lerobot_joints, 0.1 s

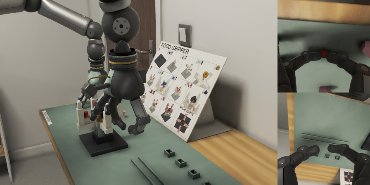R joints 129 58 -127 132 -75 12 53, 402 -289 183, 1 0 -100, -28 96 -1, 14, tips 0 -17 129, 23 102 129, 0 15 131, -23 102 129. L joints 97 49 -124 89 -62 5 -50, 540 361 16, -1 1 -100, 100 0 -1, 8, tips 0 14 129, 23 -91 138, 0 -11 131, -23 -91 138. Torso joints 780. Base. Camera 172 -856 479, 40 86 -32, 90 -43 -4
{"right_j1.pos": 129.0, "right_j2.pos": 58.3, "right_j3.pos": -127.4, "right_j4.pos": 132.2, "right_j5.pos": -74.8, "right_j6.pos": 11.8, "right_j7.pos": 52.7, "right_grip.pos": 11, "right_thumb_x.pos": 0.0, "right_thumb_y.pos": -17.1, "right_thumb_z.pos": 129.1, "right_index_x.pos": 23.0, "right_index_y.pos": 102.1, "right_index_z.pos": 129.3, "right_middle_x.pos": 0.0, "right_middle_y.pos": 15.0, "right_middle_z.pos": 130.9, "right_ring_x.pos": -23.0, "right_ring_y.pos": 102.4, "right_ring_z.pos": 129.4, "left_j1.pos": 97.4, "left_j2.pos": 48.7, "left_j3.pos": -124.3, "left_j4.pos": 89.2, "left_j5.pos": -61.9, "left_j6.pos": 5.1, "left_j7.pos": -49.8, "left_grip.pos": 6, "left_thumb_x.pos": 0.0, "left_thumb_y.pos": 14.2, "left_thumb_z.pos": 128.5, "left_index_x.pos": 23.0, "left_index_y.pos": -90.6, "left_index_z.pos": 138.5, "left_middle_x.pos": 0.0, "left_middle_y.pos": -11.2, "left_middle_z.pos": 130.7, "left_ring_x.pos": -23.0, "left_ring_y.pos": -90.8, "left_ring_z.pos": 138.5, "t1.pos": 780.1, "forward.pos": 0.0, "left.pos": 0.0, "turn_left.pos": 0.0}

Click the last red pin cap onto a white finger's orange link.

{"right_j1.pos": 129.1, "right_j2.pos": 58.3, "right_j3.pos": -127.4, "right_j4.pos": 132.2, "right_j5.pos": -74.8, "right_j6.pos": 11.8, "right_j7.pos": 52.7, "right_grip.pos": 11, "right_thumb_x.pos": 0.0, "right_thumb_y.pos": -16.7, "right_thumb_z.pos": 129.1, "right_index_x.pos": 23.0, "right_index_y.pos": 102.4, "right_index_z.pos": 129.0, "right_middle_x.pos": 0.0, "right_middle_y.pos": 15.1, "right_middle_z.pos": 130.9, "right_ring_x.pos": -23.0, "right_ring_y.pos": 102.0, "right_ring_z.pos": 129.7, "left_j1.pos": 99.2, "left_j2.pos": 49.3, "left_j3.pos": -123.5, "left_j4.pos": 90.9, "left_j5.pos": -63.9, "left_j6.pos": 5.4, "left_j7.pos": -48.7, "left_grip.pos": 0, "left_thumb_x.pos": 0.0, "left_thumb_y.pos": 0.6, "left_thumb_z.pos": 120.1, "left_index_x.pos": 23.0, "left_index_y.pos": -83.5, "left_index_z.pos": 142.5, "left_middle_x.pos": 0.0, "left_middle_y.pos": 10.8, "left_middle_z.pos": 115.9, "left_ring_x.pos": -23.0, "left_ring_y.pos": -83.7, "left_ring_z.pos": 142.5, "t1.pos": 780.1, "forward.pos": 0.0, "left.pos": 0.1, "turn_left.pos": 0.0}
